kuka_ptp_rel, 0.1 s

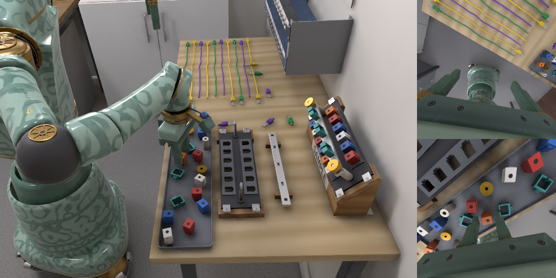R joints 96 76 -88 120 117 -103 -67, 437 -362 35, -1 0 -100, -60 -80 1, 32. L joints 136 21 -99 101 -94 105 -136, 456 48 228, 0 0 -100, 0 -100 0, 110. Torso joints 207. Camera 360 -968 625, 18 72 -67, 96 -27 -4

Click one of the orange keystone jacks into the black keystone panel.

R: GRIP(0.4)
